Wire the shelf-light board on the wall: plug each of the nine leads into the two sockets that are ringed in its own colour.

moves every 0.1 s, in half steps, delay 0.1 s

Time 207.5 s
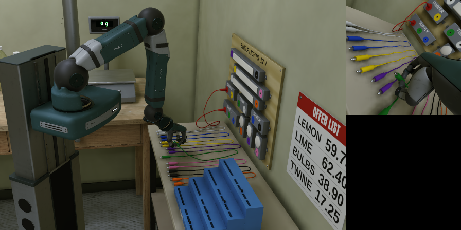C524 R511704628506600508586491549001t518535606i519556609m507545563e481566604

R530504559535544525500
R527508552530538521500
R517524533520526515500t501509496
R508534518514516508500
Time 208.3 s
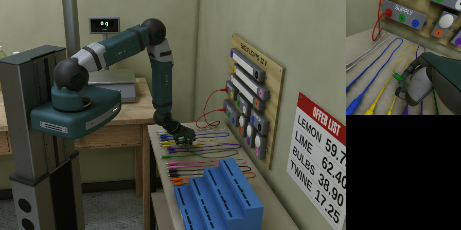C524 R517711644496590544600500509001t518535606i519556609m507545563e483579610

R503510510544530498500t500505498
R501508507538524498500i501494496
R502506505527514498500t500507497
R503504503516508498500t501508496i502492495
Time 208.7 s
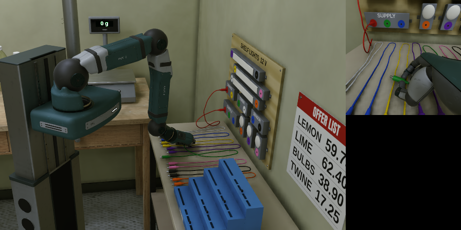C524 R518712647507574567599500489001t518534606i519555608m507545563e485588612

R502504501t501509496i502491496
Ri502491495
hold
Rt500510495
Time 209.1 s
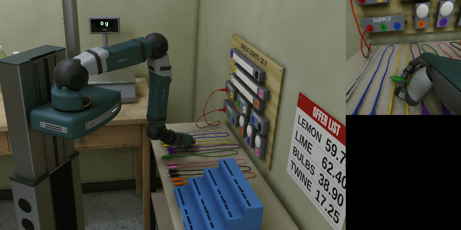C524 R518712647509570570599500487001t518534606i520555608m507545563e485589612

hold
hold
Rt501512494i501488493
Rt502520488i502482487m500500501
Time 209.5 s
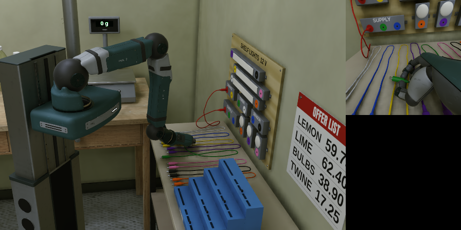C524 R518712647509570570599500487001t518534606i520555608m507545563e485589612

Rt503525484i505477482
Rt503525483
Rm500500499
hold
